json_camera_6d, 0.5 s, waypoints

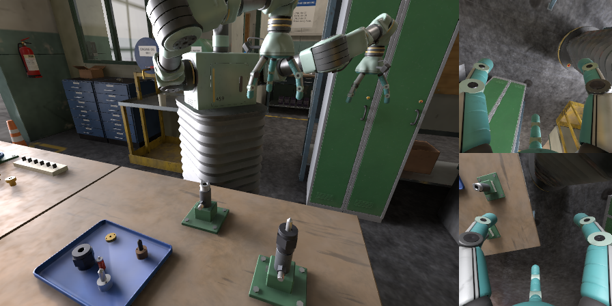R 126 -178 631, -2 90 43, 88 -19 44, 136, tips 0 -76 147, 66 38 147, -66 38 147. L 526 -219 865, -2 90 43, -88 19 -44, 142, tips 0 82 147, 71 -41 147, -71 -41 147. Base. Camera 450, 1 -90 -43
{"right": {"position": [0.126, -0.178, 0.631], "rotation": [-0.475, -0.383, 0.792, 0.880, -0.190, 0.436], "gripper": 0.136, "thumb": [0.000, -0.076, 0.147], "index": [0.066, 0.038, 0.147], "middle": [-0.066, 0.038, 0.147]}, "left": {"position": [0.526, -0.219, 0.865], "rotation": [0.475, 0.381, -0.793, -0.880, 0.190, -0.436], "gripper": 0.142, "thumb": [0.000, 0.082, 0.147], "index": [0.071, -0.041, 0.147], "middle": [-0.071, -0.041, 0.147]}, "base": [0.000, 0.000, 0.000]}

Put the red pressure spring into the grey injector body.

{"right": {"position": [0.017, -0.084, 0.582], "rotation": [-0.507, -0.377, 0.775, 0.862, -0.206, 0.464], "gripper": 0.100, "thumb": [0.000, -0.061, 0.147], "index": [0.047, 0.027, 0.147], "middle": [-0.047, 0.027, 0.147]}, "left": {"position": [0.524, -0.220, 0.863], "rotation": [0.476, 0.380, -0.793, -0.880, 0.192, -0.435], "gripper": 0.142, "thumb": [0.000, 0.082, 0.147], "index": [0.071, -0.041, 0.147], "middle": [-0.071, -0.041, 0.147]}, "base": [0.000, 0.000, 0.001]}
